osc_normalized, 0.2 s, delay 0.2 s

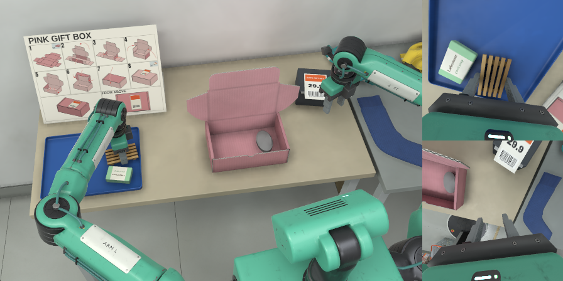R 588 -272 197, 0 0 -100, 34 -94 0, 45. L 699 373 21, 0 0 -100, 100 6 0, 57. Base. Camera -208 282 1286, 57 -13 -81, -24 -97 -1

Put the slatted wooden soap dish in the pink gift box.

[-0.003, -0.001, 0.002, 0.000, 0.000, 0.000, 0.19, -0.076, -0.171, 0.191, -0.004, -0.010, -0.354, 0.01, 0.000, 0.000, 0.000]
